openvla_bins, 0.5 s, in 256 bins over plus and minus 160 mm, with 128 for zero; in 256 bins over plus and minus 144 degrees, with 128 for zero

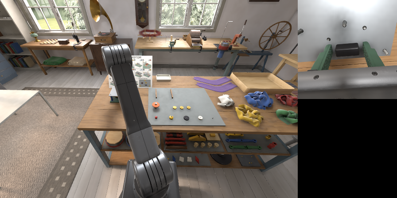R -190 -52 955, 0 75 66, 100 2 -2, 60. Base. Head 3 41. Camera 679, 0 -75 -66

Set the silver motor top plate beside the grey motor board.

128 128 128 128 128 128 78 128 128 128 128 128
